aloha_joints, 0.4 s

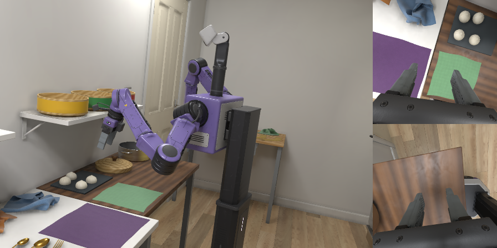R joints 139 -2 -19 129 -140 14 21, 362 -362 908, 2 -9 -100, -99 -17 0, 44. L joints 147 123 56 138 -54 -137 -94, 344 431 1077, 29 5 -96, 27 -96 3, 67. Torso joints 813. Base. Camera -567 1549 1457, 43 -88 -18, -88 -45 11
[2.570, 2.152, 0.972, 2.412, -0.950, -2.386, -1.644, 0.71, 2.423, -0.030, -0.329, 2.255, -2.445, 0.250, 0.364, 0.47, 0.813, 0.000, 0.000, 0.000]

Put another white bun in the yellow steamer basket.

[2.567, 2.322, 0.644, 2.406, -1.538, -2.011, -2.050, 0.74, 2.421, -0.031, -0.328, 2.254, -2.444, 0.251, 0.365, 0.47, 0.813, 0.000, 0.000, 0.000]
